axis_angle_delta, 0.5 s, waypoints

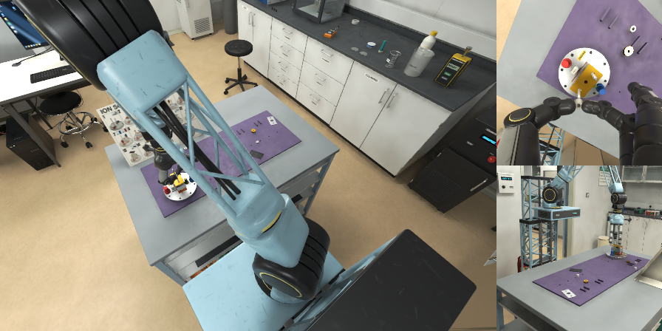R 609 87 141, 0 0 -100, 51 -86 -1, 8, tips 0 -18 157, 30 94 177, 0 14 160, -30 108 170. Base. Camera 0 160 913, 49 -36 -80, -59 -81 0

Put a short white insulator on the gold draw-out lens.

position: 0.1 0.0 -0.8; gripper: 0.0; thumb: 0.0 0.4 -0.2; index: 0.0 0.0 0.0; middle: 0.0 -0.7 -0.3; ring: 0.0 0.0 0.0
base: 0.0 0.0 0.0
